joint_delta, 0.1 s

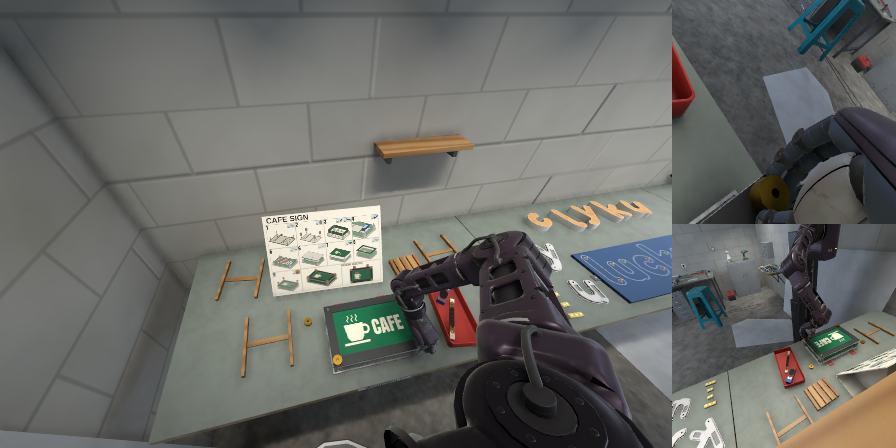R joints 60 61 -118 82 -87 70 16, 256 -390 896, 0 0 -100, -100 -9 0, 19, tips 11 22 104, 20 55 105, 5 53 105, -8 34 50, -17 33 45. Torso joints 877. Base. Head -28 42. Camera 125 -41 1605, 66 -34 -67, -47 -89 0

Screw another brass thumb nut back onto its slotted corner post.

R453527563418677477570485t504512497i499497499m500494498r500500499l500501498 B500500500
